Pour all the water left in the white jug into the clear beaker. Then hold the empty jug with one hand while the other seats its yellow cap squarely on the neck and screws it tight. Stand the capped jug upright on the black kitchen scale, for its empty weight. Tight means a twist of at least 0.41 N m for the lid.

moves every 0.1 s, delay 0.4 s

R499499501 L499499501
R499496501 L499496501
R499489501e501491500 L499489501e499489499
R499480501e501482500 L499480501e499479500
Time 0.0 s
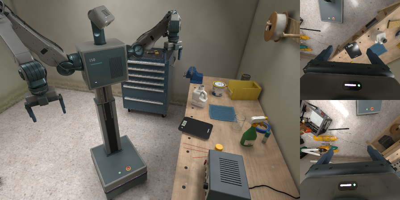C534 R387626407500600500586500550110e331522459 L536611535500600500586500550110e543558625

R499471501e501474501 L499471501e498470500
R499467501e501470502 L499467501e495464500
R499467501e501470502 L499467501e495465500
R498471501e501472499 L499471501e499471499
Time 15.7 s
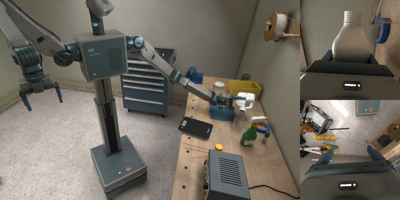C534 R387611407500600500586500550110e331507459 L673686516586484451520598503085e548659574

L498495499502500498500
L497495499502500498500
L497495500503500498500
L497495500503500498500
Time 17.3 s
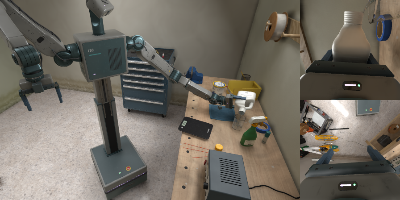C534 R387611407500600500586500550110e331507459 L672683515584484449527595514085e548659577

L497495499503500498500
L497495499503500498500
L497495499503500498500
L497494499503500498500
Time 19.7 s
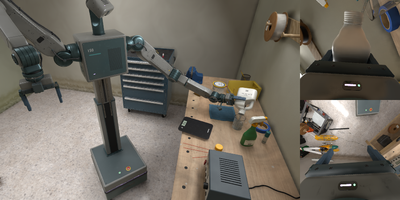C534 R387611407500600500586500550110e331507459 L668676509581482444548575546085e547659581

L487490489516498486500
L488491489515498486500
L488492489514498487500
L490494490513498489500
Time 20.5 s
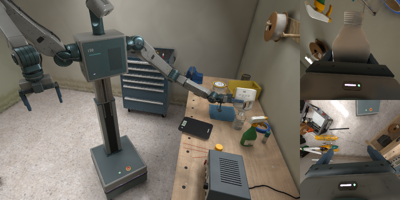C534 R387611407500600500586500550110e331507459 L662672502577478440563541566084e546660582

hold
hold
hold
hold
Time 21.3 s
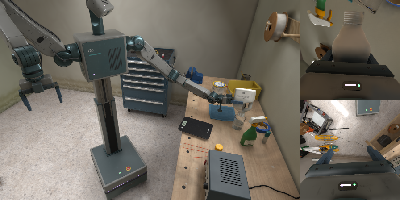C534 R387611407500600500586500550110e331507459 L661672501576478439564535568084e545661582

R498502500500502493460 L503498507491500507500
R498505499500505485460 L509498514482502515500
R499509499501507476460 L514500522472503523500
R501511498501509471500 L516500526466504527500
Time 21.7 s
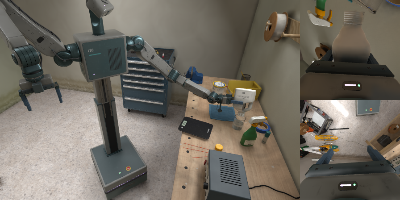C534 R387611407500600500586500550110e331507459 L661672501576478439564535568084e545661582

R505512498502509469460 L516504527462503529500
R511512498503510468464 L516508526460503529500
R518512498505510469500 L514514523459503529500
R523512497506510469500 L511517518459503528500
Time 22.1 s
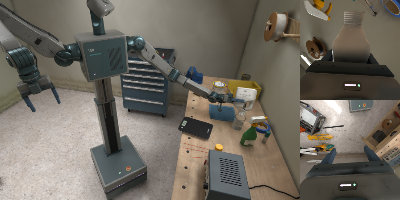C534 R388613407520598500588482545070e311521457 L665673506579480442556562555084e546659583

R525512497507509472500 L499508505465505524500
R525512497508509474500 L486496491472508519500
R525512496509509475500e491616489 L473484478479511514500
R528514495512510474500 L460477468484514512500
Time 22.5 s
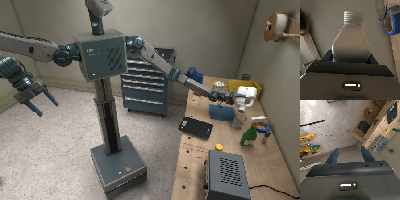C534 R392617405551586500581452534049e289554454 L670676513583482448532593519084e548658582

R533516493514510473500 L451474461488516512500
R538519491517510474500 L446476458491517512500
R542521490519510475500 L445479457493517512500
R548523489522509476500 L443482456494518514500
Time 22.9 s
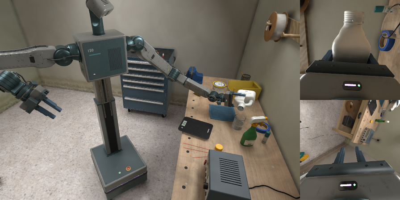C534 R401621404573568500567428521034e283590451 L664674508581484444513599491084e546659587

R553526488524508478500 L441484455495518515500
R556527488526507480500 L438486454496519518500
R558527489526506483500 L436488453497520519500
R559526490526505486500 L434491452498521521500
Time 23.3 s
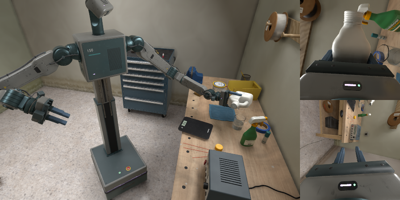C534 R415629399591542503542409496034e294631450 L645667493571490430494598481084e543659595

R560526490526504488500 L433492451499521522500
R560525490525502490500 L433494451500523523500
R560525490525501492500 L433494450500524523500
R560523491524500494500 L433495449500526523500
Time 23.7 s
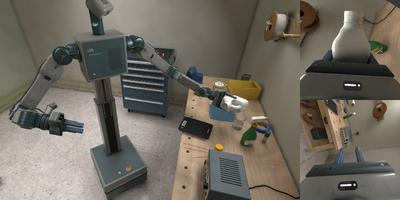C534 R430637395597525506525408472034e322663452 L629665481558500419473594480084e542659598

R560522491524500496500 L433495448500527523500
R561522491523499497500 L433495448500528522500
R561521490523499498500 L433494448500529522500
R561521490522499500500 L433493449499530521500
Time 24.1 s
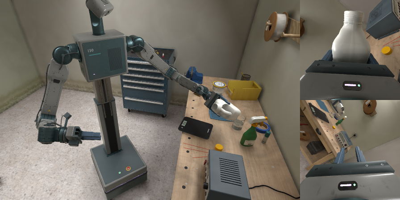C534 R449645392599513509515417447034e349676455 L609664466536512407447584490084e541662593

R561521490522499501500 L434492449498531520500
R561521490522499502500 L435491449497531519500
R560521490522498503500 L436491449497531519500
R560521491522498505500 L438492448497530518500
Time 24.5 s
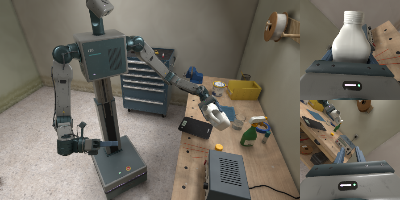C534 R469652388599507513514432428034e372679455 L589664450503517402428568510084e538668580

R560521491522499506500 L440493447497529518500
R560522492521499508500 L442496445498527517500
R559523494521499509500 L446499444499524517500
R553522497520499510500 L451505443501520517500
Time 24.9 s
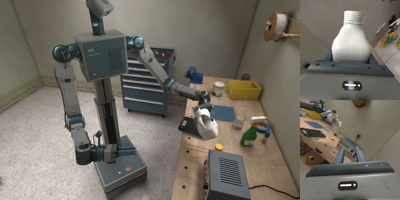C534 R491660384598506517517454413034e391675453 L567662432464510407422551536084e534672558

R546519499517499509500 L456511442503516516500
R534514501513500508500 L461518442506512515500
R523509502509500506500 L465524444509508513500
R512505502 L470527451510505511500
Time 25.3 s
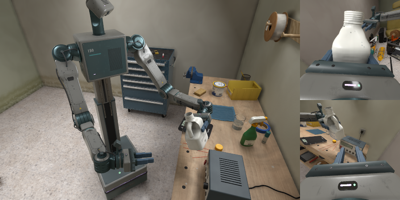C534 R507667381598510519521474406034e406666448 L552662417443502418425539553084e528670534

R505501502 L474526460511503508500
L480521472509501506500
L486515482507500504500
L491508491504500502500
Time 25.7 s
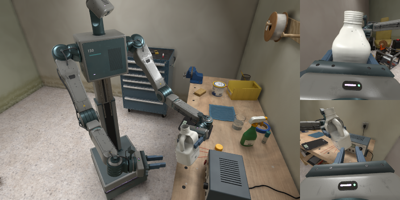C534 R517671381597514521523488403034e413660446 L541670399434498425426522564084e523661513

hold
hold
hold
hold
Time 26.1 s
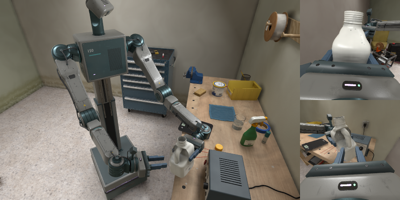C534 R517671381597514521523488403034e414659446 L536676391433500425426513566084e521656505

hold
hold
hold
R498497502 L499498502
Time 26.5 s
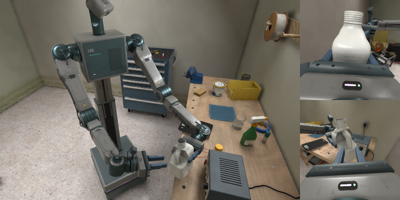C534 R517671381597514521523488403034e414659446 L536676391433501426426512566084e521655505

hold
hold
hold
R512499506500501500500
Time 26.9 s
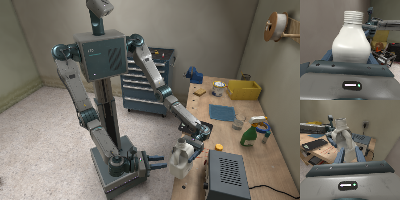C534 R517671381597514521523488403034e414659446 L536676391433501426426512566084e521655505

R525500510
R536501513500502500500
R538502513
R531503510
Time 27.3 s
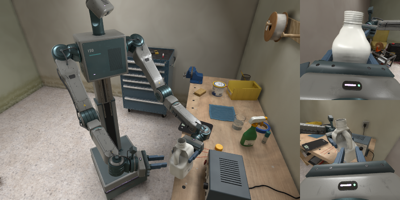C534 R517671381597515521523488403034e414659446 L536676391433501426426512566084e521655505

R522501507
R511500504
hold
hold
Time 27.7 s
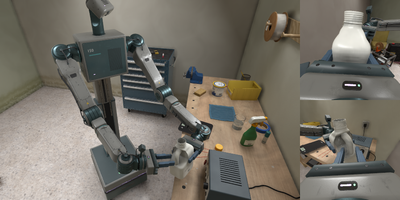C534 R530672385597514520521488403034e421655447 L536676391433501426426512566084e521655505

hold
hold
R499499502500500500493
hold
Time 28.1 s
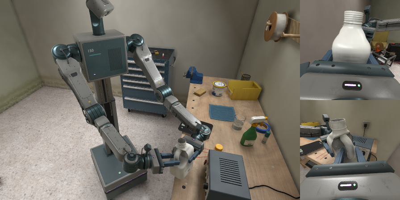C534 R532672385597515519521488403034e423653446 L536676391433501426426512566084e521655505

hold
R498498501
R498498501500500500493
hold
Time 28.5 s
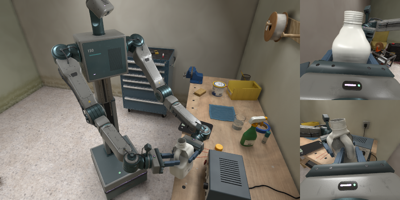C534 R532673385597515519521488403032e423653446 L536676391433501426426512566084e521655505

R498498502500500500493
hold
hold
hold
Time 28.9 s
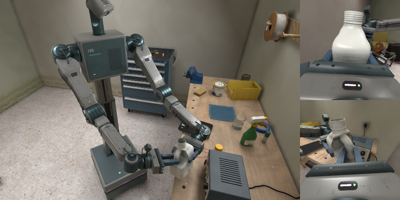C534 R532673385597515519521488403023e423653446 L536676391433501426426512566084e521655505

L499498501500500500522
hold
hold
hold
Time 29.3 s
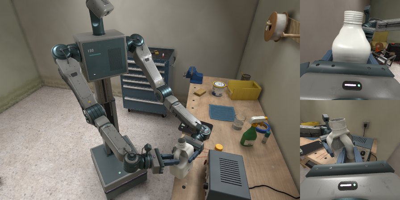C534 R532673385597515519521488403023e423653446 L536676391433501426426512567084e521655505

hold
hold
hold
hold
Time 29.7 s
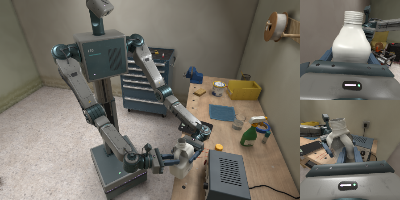C534 R532673386597515519521488403023e423653446 L536676391433501426426512567106e521655504

hold
L509496514
L520494527
L534493541499498500500
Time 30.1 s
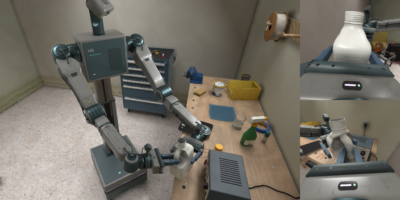C534 R532673386597515519521488403023e423653446 L536676391433501426426512567106e521655504

R499497502 L542493547499495501500
L549497546498486504500
L554502541496476507500
L556505537495468510500
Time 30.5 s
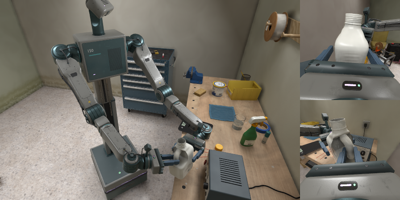C534 R532673385597515519521488403023e423653446 L543675398434501425426512566106e524658509

L556506537494464512500
L555506537493462513500
L554507538493461514500
L553509536494461515500
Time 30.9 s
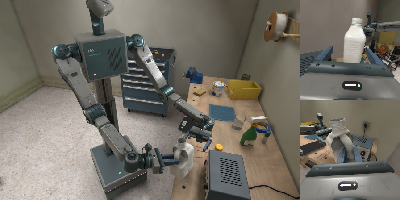C534 R532673386597515519521488403023e423653446 L558676410450495414414509550106e527667526

L553512534496460516500
L552516531499460516500
L551519528501461517500
L550522526505462518500
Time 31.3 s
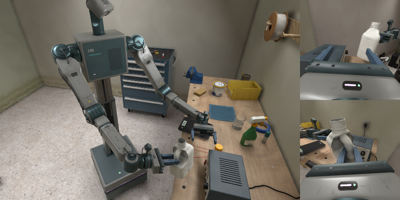C534 R532672386597515519521488403023e423653446 L576678421490485402401498511106e523676544

L548525524508463519500
L543527521512465521500
L537527519514467523500
L530525516517470526500
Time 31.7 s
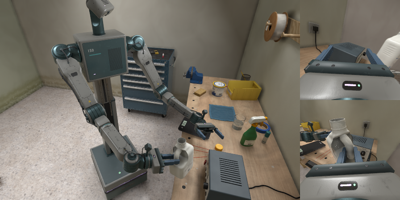C534 R532672386597515519521488403023e423653446 L593684429533487407407480470106e519680552

L524522513519473528500
L516519510521478530500
L509517508522482531500
L502514507523485532500
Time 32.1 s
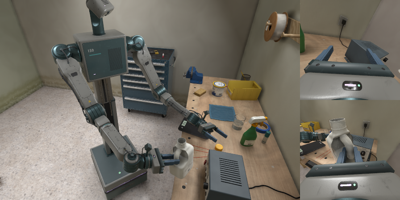C534 R532673386597515519521488403023e423653446 L606693435565510424430468436106e516681550

L498511506524488533500
L495509506524490534500
L494508506525492534500
L494509508525494533500
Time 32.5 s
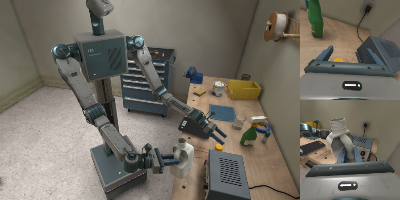C534 R532673385597515519521488403023e423653446 L611699438570547446457467416106e519677541

L494509509525495532500
L493507511523497529500
L492504511519498525500
L492502510514499519500
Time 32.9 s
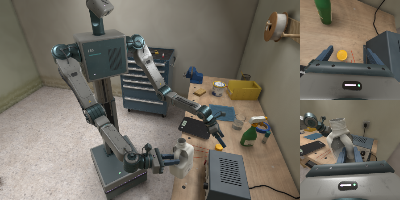C534 R532673385597515519521488403023e423653446 L611702440551580470476480405106e527668528

L493500508510499513500
hold
hold
hold
